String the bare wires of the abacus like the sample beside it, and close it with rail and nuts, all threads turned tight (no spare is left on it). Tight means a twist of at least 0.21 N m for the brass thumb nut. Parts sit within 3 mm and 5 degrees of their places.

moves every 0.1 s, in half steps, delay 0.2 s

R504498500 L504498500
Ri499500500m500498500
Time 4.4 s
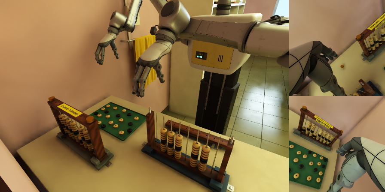C530 R444564469500600500429500430104t509490633i525612635m507613635r489613631e506466550 L500560368500600500571500570104t509510633i525388635m507387635r489387631e588525330

Ri497500500m499479498r500489501
Ri494500500m498453484r499455493
Ri493500499m500442458r499437468
Rm501459454r500447443
Rm502483467r501476450
Rr501495477
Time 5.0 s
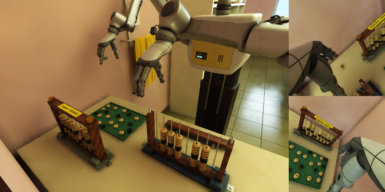C530 R444564469500600500429500430078t509490633i518612634m505555606r488556612e506466549 L500560368500600500571500570104t509510633i525388635m507387635r489387631e588525330

Rm500499493r501499493
Rm500500495r500500497
hold
Rm500500499r500501498
Lr499514501
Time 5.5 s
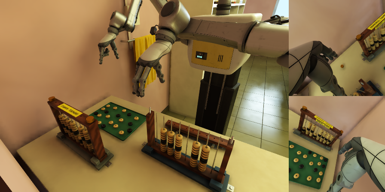C530 R444564469500600500429500430074t509490633i517612634m506547581r489543572e506466549 L500560368500600500571500570104t509510633i525388635m507387635r489387631e588525330

Lr498542493
Li501500500r500565464
Lr501551445
Lr502525454
hold
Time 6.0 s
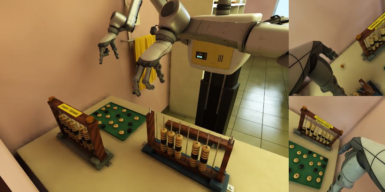C530 R444564469500600500429500430074t509490633i517612634m506547580r489544571e506466549 L500560368500600500571500570104t509510633i526388635m507387635r488453597e588525330

Lr501501493
Lr500499495
Lr500499496
B494506500
B484516500
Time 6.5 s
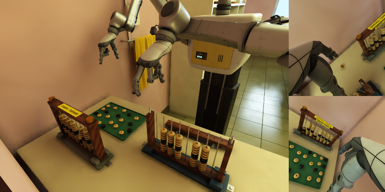C530 R444564469500600500429500430074t509490633i517612634m506547580r489544571e506466549 L500560368500600500571500570104t509510633i526388635m507387635r489457573e588525330

B472528500
B465535500
B463537501
B467533501
B475525500
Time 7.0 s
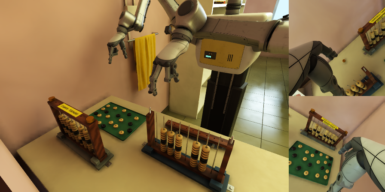C530 R461563469500600500429500430074t509490633i517612634m506547580r489544571e520466550 L517560368500600500571500570104t509510633i526388635m507387635r489456572e602525330

B487513499
hold
hold
hold
hold
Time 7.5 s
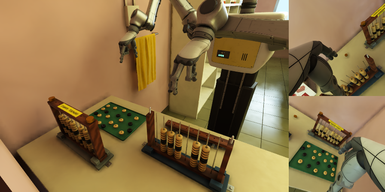C530 R472564469501600500429500430074t509490633i517612634m506547580r489544571e533466549 L528561368500600500571500570104t509510633i526388635m507387635r489456572e616525330

hold
hold
hold
hold
hold
